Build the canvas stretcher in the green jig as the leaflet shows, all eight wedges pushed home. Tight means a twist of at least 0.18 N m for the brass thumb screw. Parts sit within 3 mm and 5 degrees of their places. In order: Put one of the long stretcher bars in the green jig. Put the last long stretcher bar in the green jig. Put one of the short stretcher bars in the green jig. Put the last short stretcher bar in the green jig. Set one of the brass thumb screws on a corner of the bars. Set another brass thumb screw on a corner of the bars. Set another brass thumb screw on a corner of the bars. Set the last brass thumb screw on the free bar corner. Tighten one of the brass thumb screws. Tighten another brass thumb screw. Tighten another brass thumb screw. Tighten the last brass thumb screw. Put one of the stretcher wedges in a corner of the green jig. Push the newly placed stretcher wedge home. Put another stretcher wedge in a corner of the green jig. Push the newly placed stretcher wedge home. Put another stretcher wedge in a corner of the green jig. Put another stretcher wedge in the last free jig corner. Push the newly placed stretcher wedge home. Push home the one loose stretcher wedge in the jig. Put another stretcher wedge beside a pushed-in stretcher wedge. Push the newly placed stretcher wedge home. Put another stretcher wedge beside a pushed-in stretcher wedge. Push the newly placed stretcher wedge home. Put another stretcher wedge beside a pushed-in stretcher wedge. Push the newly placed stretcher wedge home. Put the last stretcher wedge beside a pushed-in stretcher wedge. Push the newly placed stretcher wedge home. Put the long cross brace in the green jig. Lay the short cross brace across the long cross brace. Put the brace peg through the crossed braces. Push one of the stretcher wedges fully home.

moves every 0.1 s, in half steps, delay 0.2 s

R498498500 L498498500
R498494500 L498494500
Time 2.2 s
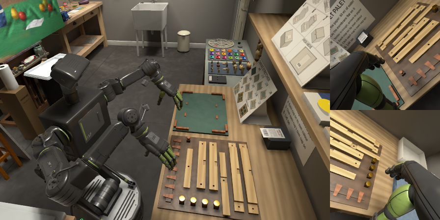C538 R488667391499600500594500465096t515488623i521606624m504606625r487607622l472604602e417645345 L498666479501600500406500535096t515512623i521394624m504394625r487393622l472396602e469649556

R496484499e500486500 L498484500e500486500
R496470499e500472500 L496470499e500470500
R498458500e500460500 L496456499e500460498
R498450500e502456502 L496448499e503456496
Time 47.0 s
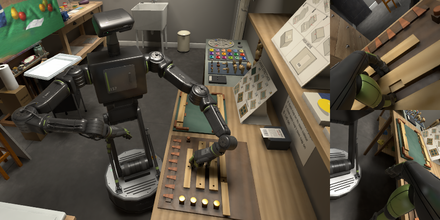C538 R433691435500600500550500587096t515488623i521606624m504606625r487607622l472604602e350638421 L538722425499600499599501485046t515484625i524423626m507423626r490460566l479461560e537653484

hold
hold
Lt500495500i500505500m500506500
hold
Lt500495500i500506500m500506500
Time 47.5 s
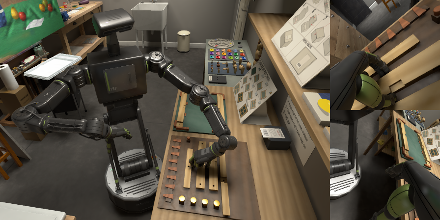C538 R433691435500600500550500587096t515488623i521606624m504606625r487607622l472604602e350638421 L538722425499600499599501485046t515484625i524423626m507423626r490460566l479461560e537653484

Lt500496499i500502499m500502499
Lt501480495i499509498m499509496r500499498l500500498
Lt503465488i498516495m499516493r500500497l501500497
Lt504462486i498519495m499519493r500500497
Lt504463486i498520494m499520492r500500497l501499497
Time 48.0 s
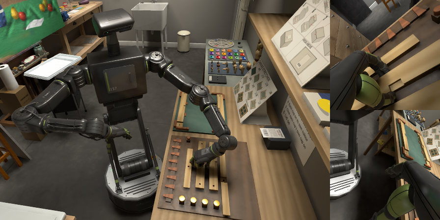C538 R433691435500600500550500587096t515488623i521606624m504606625r487607622l472604602e350638421 L538722425499600499599501485035t515479624i524429625m506429625r490460565l478461559e537653484

L498494502t504465487i498519495m499519493r500500497
L498480502t503468489i498517496m499517494r500500497l500500498
L497460504500498500500t503472491i499515496m500515495r500500497l500500498e515478507
L499438504500490500500t502477493i499512497m500512496l500500498e528468522
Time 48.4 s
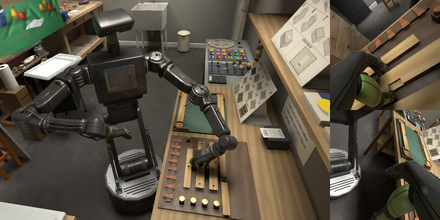C538 R433691435500600500550500587096t515488623i521606624m504606625r487607622l472604602e350638421 L538721425499600499599501484034t515478624i523429625m506429625r490460561l479460555e537653484

L500426508500482500500t501481495i499510498m500510497r500499497l500499498e537470538
L505434536500468500500t501483496i499509498m500509497l500499498e559476575
L510446565500458502500t501485497i499508498m500509498e570476613
L514466586500452502500t501484497r499499499l500499499e562482632
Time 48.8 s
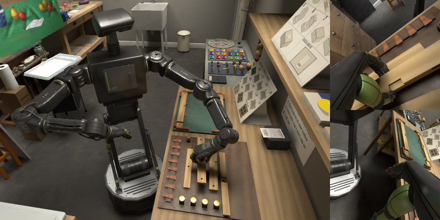C538 R433691435500600501550500587096t515488623i521606624m504606625r487607622l472604602e350638421 L538709426500600499600500494035t515478624i523429625m506429625r490459558l479459553e547646495

L514486596500448502500t501481495i499510498m499510497l500499499e548482640
L512496596502446502500t502477494m499511496r500499499
L510498594502448502500t502476494i499511498r500498499
L511496590500448502500t502475493i499512497m500512496
